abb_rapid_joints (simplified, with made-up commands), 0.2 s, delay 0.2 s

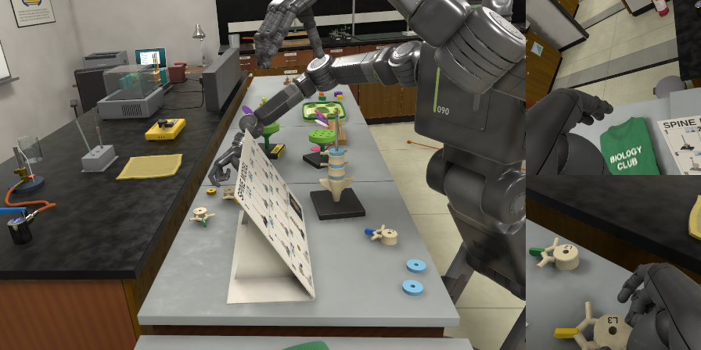R joints 54 76 -86 66 149 -26 -29, 470 -531 42, 13 48 -87, 97 -26 0, 34, tips 15 13 110, 15 81 111, 7 44 74, -10 40 66, -22 39 59. L joints 108 6 -58 73 62 -112 56, 500 -5 522, 0 0 -100, -100 0 0, 96, tips 15 12 123, 21 -106 124, 4 -106 125, -13 -107 122, -28 -104 102. Torso joints 387. Base. Camera 868 685 638, -36 -84 -40, -90 42 -7
T_ROB_R: MoveAbsJ [54.3,76.2,-86.1,66.4,148.8,-26.4,-28.8], v10, fine, tool0;
T_ROB_R: g_MoveTo 34.0;
T_ROB_R: Set_thumb [14.8,13.2,110.0];
T_ROB_R: Set_index [15.3,80.8,110.6];
T_ROB_R: Set_middle [6.5,43.7,74.2];
T_ROB_R: Set_ring [-9.9,40.4,65.9];
T_ROB_R: Set_little [-21.7,39.5,59.2];
T_ROB_L: MoveAbsJ [108.4,6.1,-57.7,73.2,61.7,-111.5,56.5], v10, fine, tool0;
T_ROB_L: g_MoveTo 96.0;
T_ROB_L: Set_thumb [15.1,12.0,123.1];
T_ROB_L: Set_index [21.1,-105.7,124.2];
T_ROB_L: Set_middle [4.0,-106.2,125.3];
T_ROB_L: Set_ring [-12.5,-106.9,121.5];
T_ROB_L: Set_little [-28.1,-104.4,102.2];
Set_torso [387.2];
Set_base [0.0,0.0,0.0];

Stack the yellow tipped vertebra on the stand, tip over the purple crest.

T_ROB_R: MoveAbsJ [46.9,73.3,-78.7,62.8,149.2,-26.8,-31.7], v150, fine, tool0;
T_ROB_R: g_MoveTo 33.7;
T_ROB_R: Set_index [14.6,80.4,110.9];
T_ROB_R: Set_middle [6.5,43.6,73.7];
T_ROB_R: Set_ring [-10.0,40.0,65.5];
T_ROB_R: Set_little [-21.4,39.4,58.5];
T_ROB_L: MoveAbsJ [108.5,6.1,-57.6,73.2,61.8,-111.6,56.4], v10, fine, tool0;
Set_base [0.1,0.0,0.0];
